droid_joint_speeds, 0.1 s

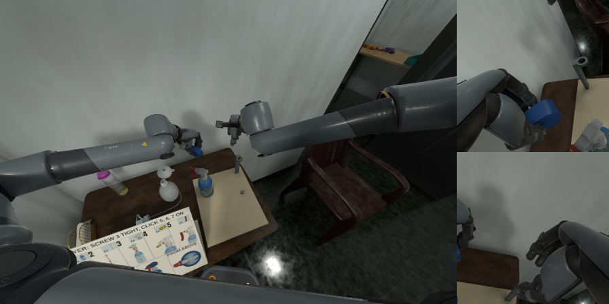R joints 104 52 -109 120 44 -49 111, 563 36 396, 6 19 -98, 99 13 9, 36, tips 17 20 124, 26 73 125, 6 73 125, -15 73 121. L joints 41 77 -58 121 49 -46 42, 562 201 306, 1 0 -100, -91 41 -1, 20, tips 17 -29 124, 25 -65 125, 6 -66 124, -13 -42 57. Torso joints 821. Base. Head 6 49. Camera 128 7 804, 66 7 -75, 10 -100 0

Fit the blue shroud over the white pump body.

[-0.03, 0.00, -0.01, 0.00, -0.04, 0.01, 0.02, 0.62, 0.000, 0.000, 0.000, 0.000, 0.000, 0.000, 0.000, 0.000, 0.000, 0.000, 0.000, 0.000, -0.45, -0.31, 0.13, 0.22, -0.90, -0.56, 1.04, 0.94, 0.000, 0.000, 0.000, 0.000, 0.000, 0.000, 0.000, 0.000, 0.000, 0.000, 0.000, 0.000, 0.011, 0.000, 0.000, 0.00, 0.00, 0.00]
